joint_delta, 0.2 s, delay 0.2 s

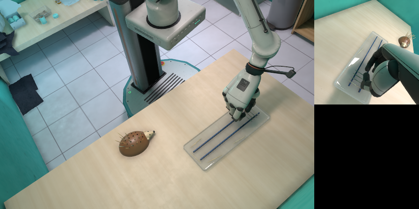R joints 6 35 102 -58 54 111, 639 -163 29, 13 11 -99, -11 -99 -12, 0, tips 24 53 154, 26 81 157, 9 61 105, -14 57 94, -30 55 84. Torso joints 520. Base. Camera 821 -728 954, -44 34 -83, 73 68 -11

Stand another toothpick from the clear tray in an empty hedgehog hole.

R496500507486492519501t500501500i500500500m500500501r500500500l500500500 B500500500
